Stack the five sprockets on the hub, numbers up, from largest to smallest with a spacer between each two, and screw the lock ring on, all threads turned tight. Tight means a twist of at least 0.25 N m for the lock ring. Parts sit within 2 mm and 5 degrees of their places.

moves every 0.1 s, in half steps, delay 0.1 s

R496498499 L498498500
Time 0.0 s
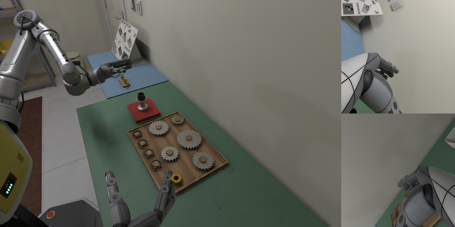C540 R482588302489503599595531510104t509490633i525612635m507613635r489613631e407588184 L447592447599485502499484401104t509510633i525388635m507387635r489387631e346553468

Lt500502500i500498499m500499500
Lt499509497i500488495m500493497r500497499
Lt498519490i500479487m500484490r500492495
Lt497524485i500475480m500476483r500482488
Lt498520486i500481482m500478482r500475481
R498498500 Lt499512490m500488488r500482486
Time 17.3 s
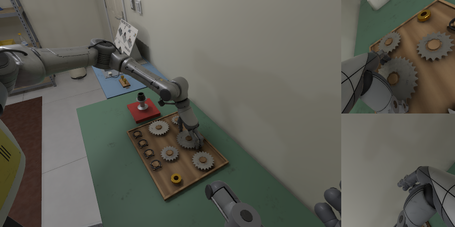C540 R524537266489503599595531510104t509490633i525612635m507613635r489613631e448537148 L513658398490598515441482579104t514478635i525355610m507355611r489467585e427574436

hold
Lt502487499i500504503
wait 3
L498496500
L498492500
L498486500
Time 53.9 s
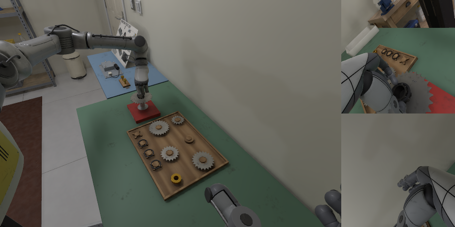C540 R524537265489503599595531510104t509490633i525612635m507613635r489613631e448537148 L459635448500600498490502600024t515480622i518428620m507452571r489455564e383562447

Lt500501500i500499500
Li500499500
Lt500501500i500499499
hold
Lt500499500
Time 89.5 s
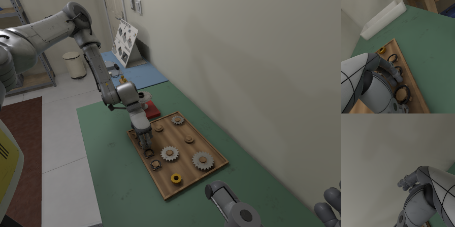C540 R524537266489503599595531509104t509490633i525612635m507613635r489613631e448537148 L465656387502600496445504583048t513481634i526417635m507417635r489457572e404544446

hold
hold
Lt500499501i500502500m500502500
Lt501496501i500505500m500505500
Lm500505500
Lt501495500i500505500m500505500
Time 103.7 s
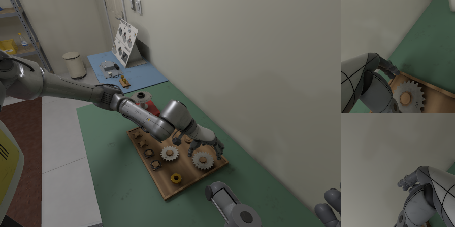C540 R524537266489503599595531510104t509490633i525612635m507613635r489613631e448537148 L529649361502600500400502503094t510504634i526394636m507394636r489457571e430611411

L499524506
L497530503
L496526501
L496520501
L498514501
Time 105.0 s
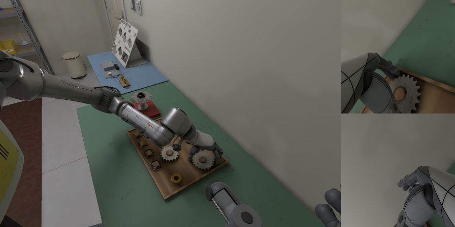C540 R524537266489503599595531510104t509490633i525612635m507613635r489613631e448537148 L530657361502600500400502503094t510504634i526394636m507394636r489457571e428613410

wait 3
Lt500499500i500502500m500503500
Lt501497500i500503500m500504500
Lm500504500
Lt500497500i500503500m500504500
Lt500497500m500504500
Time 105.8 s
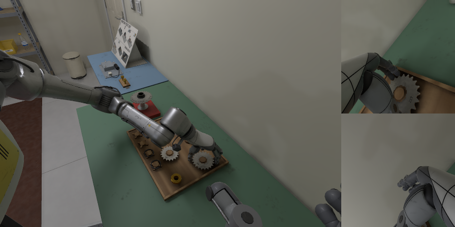C540 R524537266489503599595531510104t509490633i525612635m507613635r489613631e448537148 L529657361502600500400502503086t510500634i526397636m507398636r489457571e428613410

Li500503500m500505500
Lt500502500m500500499
Li500503500m500499500
hold
Lt500502499i500503499
Lt500502500
Li500504500
Li500506500
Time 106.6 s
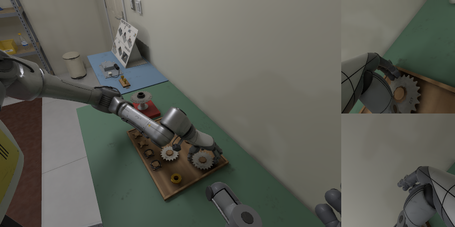C540 R524537266489503599595531510104t509490633i525612635m507613635r489613631e448537148 L529657361502600500400502503085t510502634i526403635m507399636r489457571e428613410

Lt500501500
Li500501500
Lt500495501m500502500r500500499
L498496501t500495501i500501501r500500497
L498492501i500502500
L498488501t500498500r500500497
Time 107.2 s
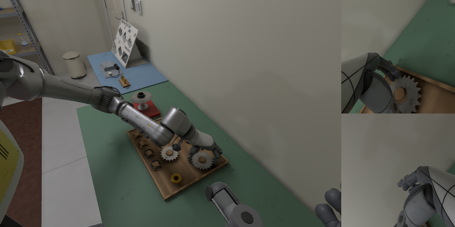C540 R524537266489503599595531510104t509490633i525612635m507613635r489613631e448537148 L529656361502600500400502503084t510503634i526405636m507400636r489457569e428613410

L498484501t499498500r500499498
L498478501t500498500r500499498
L498472501t500497500i499503500
L498474501t500497500m500501499
hold
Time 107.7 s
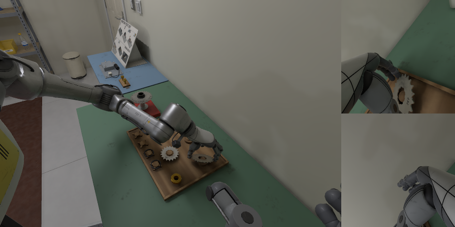C540 R524537266489503599595531510104t509490633i525612635m507613635r489613631e448537148 L529652361503600500400503503084t510503634i526406635m507400636r489456566e429612411

hold
Lt500496500i500504500m500501500
hold
L498494501t500498500i500502500
L498486501t500500501i499500500m500499500
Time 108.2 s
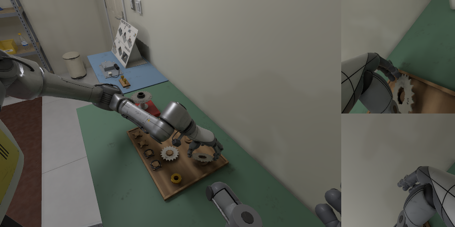C540 R524537266489503599595531510104t509490633i525612635m507613635r489613631e448537148 L529651361502600500400502503082t510503633i526406635m507402635r489456566e429611412

L498484501t500501500i500499500
Lt500501500i500499500m500498500
Lt500503500i500495500m500495500r500500501
Lt499505500i500490500m500493500r500501503
Lt500503500i500490500r500501504
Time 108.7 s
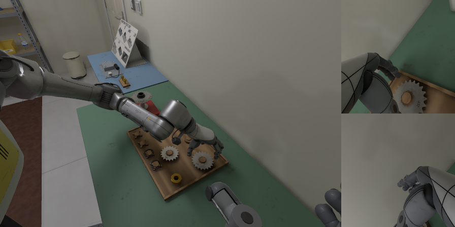C540 R524537266489503599595531510104t509490633i525612635m507613635r489613631e448537148 L529649362502600500400502503089t509506634i525402635m507398635r489456566e429610412

Lt500499500r500501504
hold
L500498500t500498500
Lt500498500
hold
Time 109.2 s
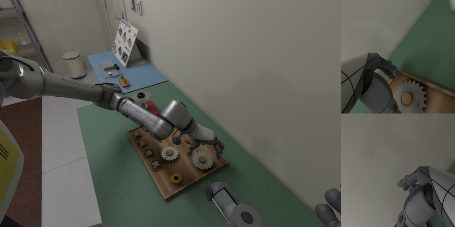C540 R524537266489503599595531510104t509490633i525612635m507613635r489613631e448537148 L529649361502600500400502503095t509505634i525394635m507394635r489457571e430610412

hold
L496512501
L494526501
L494532501
L496526501
L498520501
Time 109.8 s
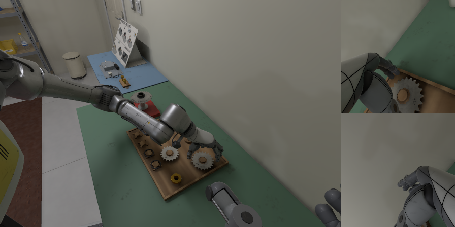C540 R524537266489503599595531510104t509490633i525612635m507613635r489613631e448537148 L529654361502600500400502503094t510504634i525394635m507394635r489457571e428612411

L498514501
L498508501
L498504501
hold
hold
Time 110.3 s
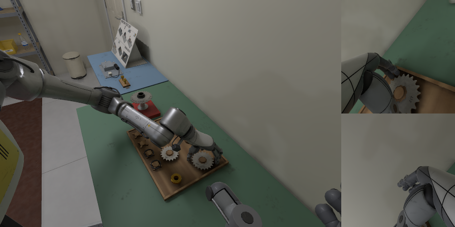C540 R524537266489503599595531510104t509490633i525612635m507613635r489613631e448537148 L529657361502600500400502503094t510504634i525394635m507394635r489457571e427614410

hold
Lt500497500i500504500m500504500
Lt501496500i500505500m500506500
Lt501496500i500505500
Lt501496500i500505500m500506501
Lt501496500i500505500m500505500
Lt500501500i500505500m500501500
Lt500499500i500501500
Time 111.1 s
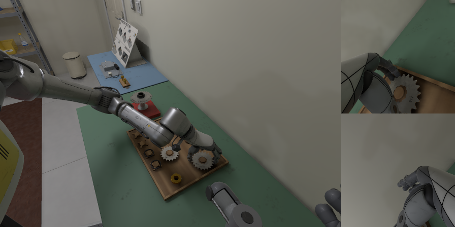C540 R524537266489503599595531510104t509490633i525612635m507613635r489613631e448537148 L529657361502600500400502503082t510500634i525402635m507401635r489457571e427614410

Lt500494501i500501500m500502500r500499499
L498496501t501492501r500500497
L498492501
L498486500t500495500i500502500r500500497
L498482500m500503500r500499498
L498478501t500496500r500499498
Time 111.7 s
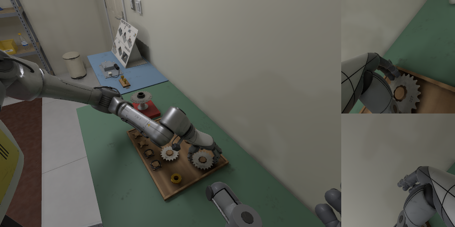C540 R524537266489503599595531510104t509490633i525612635m507613635r489613631e448537148 L529656361502600500400502503081t511499634i526402635m507401635r490457568e428613410

L498472501
L498476501
L498486501
hold
hold
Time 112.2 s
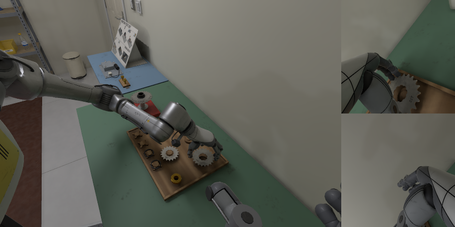C540 R524537266489503599595531510104t509490633i525612635m507613635r489613631e448537148 L529651361503600500400503503081t510499634i526402635m507401635r489456566e429612411

hold
L492480508
L483460519
L471446534e485470540
L460442548500502500500e472462551
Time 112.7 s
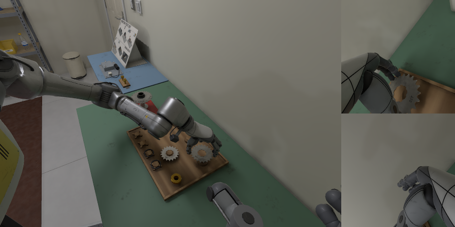C540 R524537266489503599595531510104t509490633i525612635m507613635r489613631e448537148 L527646364503600500400503503081t510499634i526402635m507401635r489456566e428610413

L448442564e455458561
L440448572500504500500
L434454579500504502500
L431460582500504502500
L429466584500504502500
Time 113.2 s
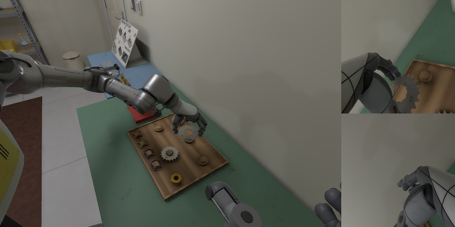C540 R524537266489503599595531510104t509490633i525612635m507613635r489613631e448537148 L513633381503600500400503505081t510499634i526402635m507401635r489456566e415600429

L428472586500504500500
L428476586500504500500
L428480586500504502500
L428484586500506502500
L428486586
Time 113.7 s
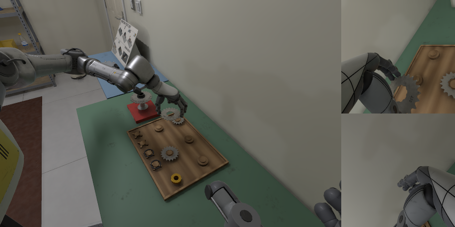C540 R524537266489503599595531510104t509490633i525612635m507613635r489613631e448537148 L495627403503600500400503509081t510499634i526402635m507401635r489456566e391584442

L428488586502504500500
L428490586502504500500
L428494586500504500500e435386505
L428498586500504502500
L427502585500504502500
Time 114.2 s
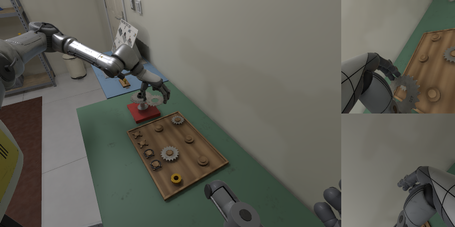C540 R524536266489503599595531510104t509490633i525612635m507613635r489613631e448537148 L477625425503600500401503513081t510499634i526402635m507401635r489456566e368558446

L427506584500506500500
L435508577502504500500
L443510569502504500500
L455516553
L467520535
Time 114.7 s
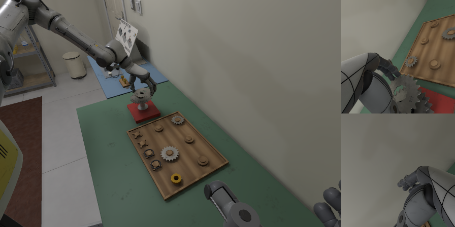C540 R524537266489503599595531509104t509490633i525612635m507613635r489613631e448537148 L461627446503600501402503518081t510499634i526402635m507401635r489456566e364529443

L481514518
L490504506
hold
hold
hold
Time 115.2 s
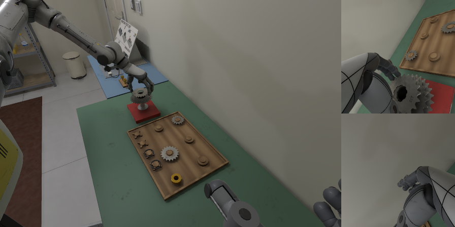C540 R524537266489503599595531509104t509490633i525612635m507613635r489613631e448537148 L458630449503600501402503518081t510499634i526402635m507401635r489456566e364527443

hold
hold
L499498498
hold
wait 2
L499502498
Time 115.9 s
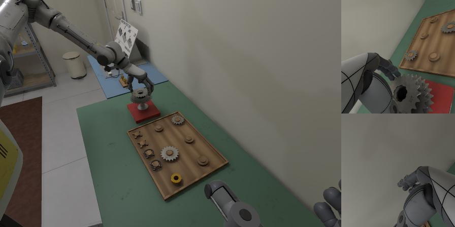C540 R524537266489503599595531509104t509490633i525612635m507613635r489613631e448537148 L458630449503600501402503518081t510499634i526402635m507401635r489456566e364527443

L499506498
L499508498
L499506498
hold
L500500500
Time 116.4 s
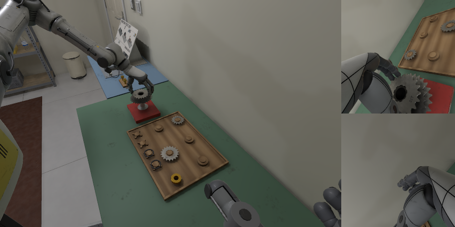C540 R524537266489503599595531509104t509490633i525612635m507613635r489613631e448537148 L459632449503600501402502518081t510499634i526402635m507401635r489456566e363530444

L498498501
L496500501
L494500499502502500500
L497500495
L499498496500500500500
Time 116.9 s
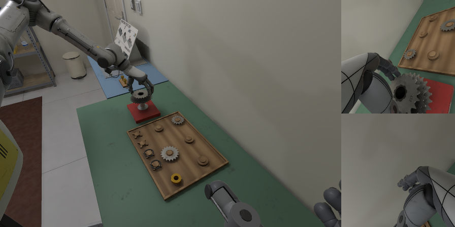C540 R524537266489503599595531509104t509490633i525612635m507613635r489613631e448537148 L458633449503600501402502518081t511499634i526402635m507401635r489456566e363530444

hold
L500498498
L500500500
L498502500
L496502499
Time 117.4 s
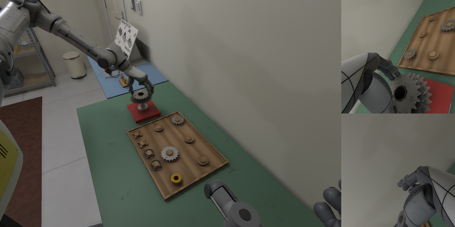C540 R524537266489503599595531509104t509490633i525612635m507613635r489613631e448537148 L459633449502600501402502518081t510499634i526402635m507401635r489456566e363531444

hold
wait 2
Lt501497500i499501500m500501500
Lt500501500i500501500m500501500
Li500499500m500499500
Lt500501500m500499500
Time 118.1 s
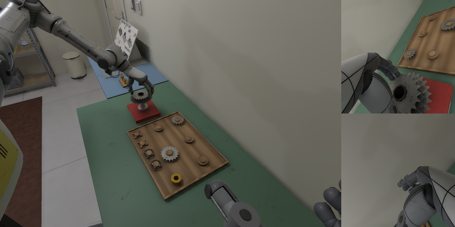C540 R524537266489503599595531509104t509490633i525612635m507613635r489613631e448537148 L458634449503600501402502518082t510500633i526402635m507401635r489456566e363532444

Lt500501500i500498500m500498500
Lt500502500i500496500m500497500r500500501
Lt499505500i500493500m500494500r500501503
Lt499503500r500501504
hold
Lr500500502
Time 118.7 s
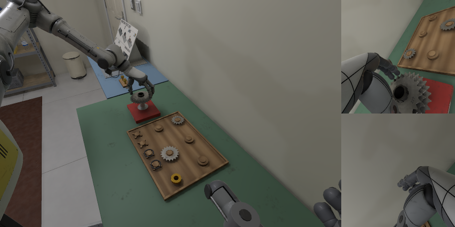C540 R524537266489503599595531509104t509490633i525612635m507613635r489613631e448537148 L458633449503600501402502518092t510504633i526396635m507396635r490456568e363532444

hold
L499496498r500500501
L499492498
L499484498
L498476500
L499472498
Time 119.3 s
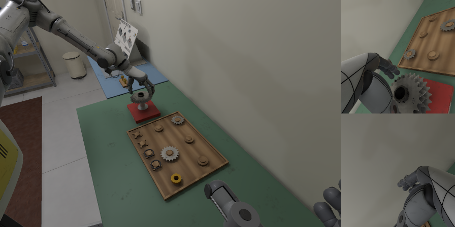C540 R524537266489503599595531509104t509490633i525612635m507613635r489613631e448537148 L459633449503600501402502518094t510504633i526394635m507394635r490457571e363530444

L499476498
hold
hold
hold
hold
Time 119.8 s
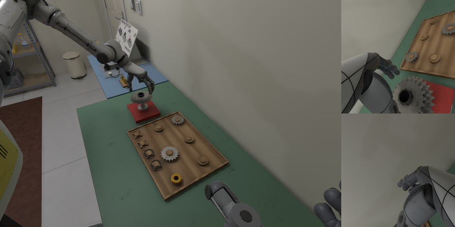C540 R524537266489503599595531510104t509490633i525612635m507613635r489613631e448537148 L459628449503600501402502518094t510504633i526394635m507394635r490457571e365524443

hold
hold
Le492514500
hold
Le481526502
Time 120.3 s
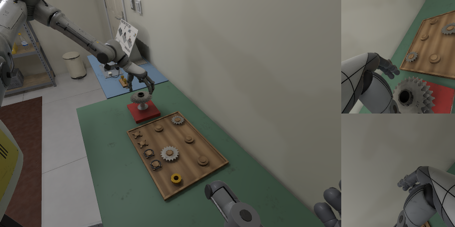C540 R524537266489503599595531509104t509490633i525612635m507613635r489613631e448537148 L459628449502600501402502518094t510504633i526394635m507394635r490457571e364525443

Le472538504
Lt500497500i500503500m500502500e470544503
L497494495507502496500t501494500i500507500m500505500e478522499
L497492485512506491500t501491500i500510500m500509500
L499490471515508487500t502490500i500510500m500510500
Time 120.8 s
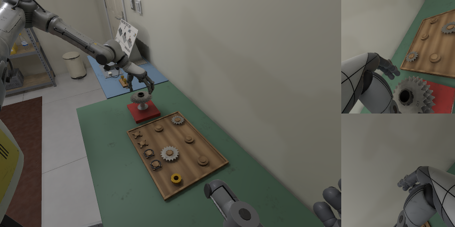C540 R524537266489503599595531510104t509490633i525612635m507613635r489613631e448537148 L459628449504600504402503519086t510500634i526399635m507397635r490457571e359532443

L498492463518510484500t502489500i500510500m500511500
L499496459523512479500t502489500i500511500m500511500
L502498455526514477500t502489500i500506500m500511500
L503500451528516476500t501496500i500505500m500505500e450604476
L504500448528516478500t500497500i500504500m500505500e459596472
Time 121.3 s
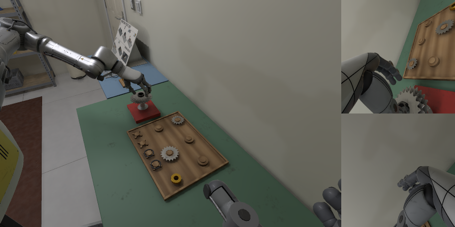C540 R523537266489503599595531510104t509490633i525612635m507613635r489613631e448537148 L460626439521595522406514531054t513484634i526413635m507414635r490457571e344553440

L506500440526518477500i500501500m500501500
L507502434523520479500t500489499i499505500m500506499r500500498
L511506420520526484500t500499500i500501500m500501500r500500501
L514508407514532491500t500495500i500503500m500503500r499500500
L516512399507534497500t499504501i500499501m500498501r500500501
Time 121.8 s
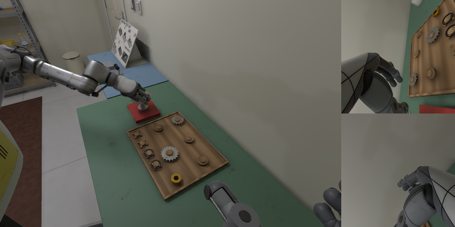C540 R523537266489503599595531510104t509490633i525612635m507613635r489613631e448537148 L463627423542584535417521551044t514478633i525418635m507419635r489457571e336576433

L518514397501534502500i500499500
L517518401496534509500i500499500m500498500
L518520408492532517500t500501500
L516520422486528523500
L515518436483522529500
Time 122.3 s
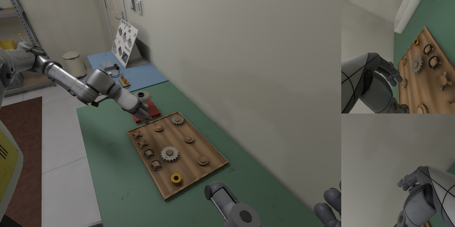C540 R524537266489503599595531509104t509490633i525612635m507613635r489613631e448537148 L468632397545587522434516573047t513481634i525417635m507417635r489457571e349576438

L513518445482518533500
L509520451484516533500
L511524455484516535500e589492517
L511528455484516535500
L511534453486514534500
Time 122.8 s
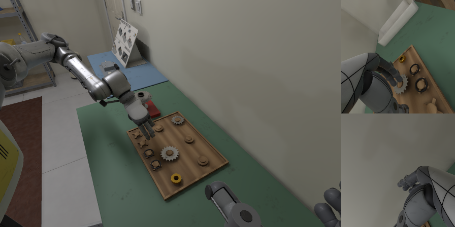C540 R524537266489503599595531509104t509490633i525612635m507613635r489613631e448537148 L471638382521598504442509581048t513481634i525417635m507417635r489457571e373570445

L511540455489512528500
L506544464493508521500
L504540476495504513500
L501524488
L499508496
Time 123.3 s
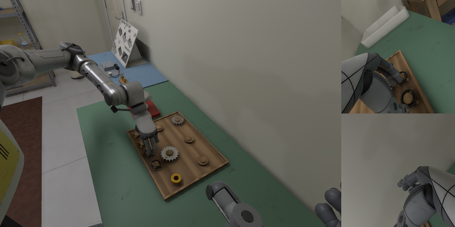C540 R524537266489503599595531509104t509490633i525612635m507613635r489613631e448537148 L473649372502600496447504585048t513481634i525417635m507417635r489457571e389579444

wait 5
L498500501
hold
hold
hold
L500510500
L500524500502500500500
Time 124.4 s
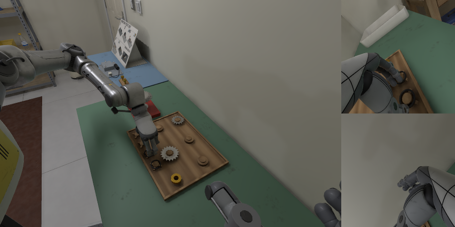C540 R524537266489503599595531510104t509490633i525612635m507613635r489613631e448537148 L473649372502600496447504585048t513481634i525417635m507417635r489457571e389580443

L498530500
L498526500
L498520500
L498514500
hold
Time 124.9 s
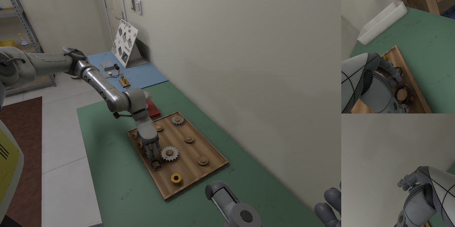C540 R524537266489503599595531509104t509490633i525612635m507613635r489613631e448537148 L473656372502600497447503585048t513481634i525417635m507417635r489457571e389584442

L498502500
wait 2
L500500502
hold
Lt500498500i500502500m500502500
L498500500t501495500i500505500m500505500
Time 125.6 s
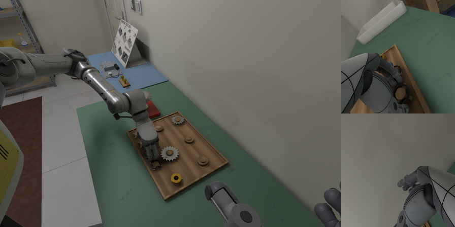C540 R524537266489503599595531510104t509490633i525612635m507613635r489613631e448537148 L473657373502600497447503585047t513481634i525417635m507417635r489457571e389585442

hold
Lt501495500i500505500m500505500
Lt501496500i500505500m500505500
Lt500501500i500505500m500505500
Lt500497500i500501500m500501500
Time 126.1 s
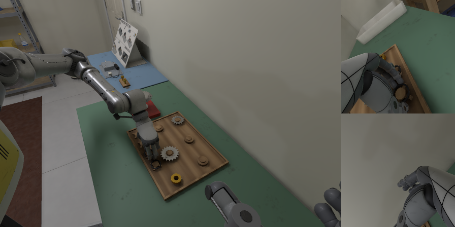C540 R524537266489503599595531510104t509490633i525612635m507613635r489613631e448537148 L473657373502600497447503585038t514478634i526424636m507424636r489457571e389585442

Lt500496499m500500499r500500498
Lr500500497
L498496500t501494499i500502499m500502499
L498490500r500499498
L498484500
L498480500
